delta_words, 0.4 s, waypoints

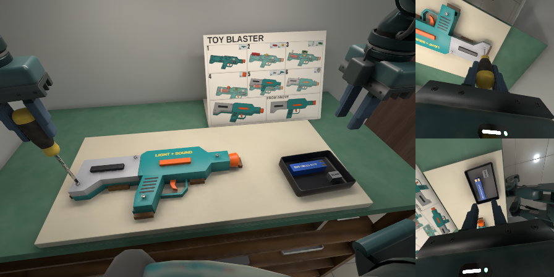R 279 238 317, 0 100 0, 13 0 -99, 30. L -303 233 268, 0 100 1, -96 0 -29, 29. Base. Head -19 43. Camera 460, 0 68 73, 100 0 0

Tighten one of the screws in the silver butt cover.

R right 0 tipaway 0 L right 0 ccw 55 close 28 B499500500
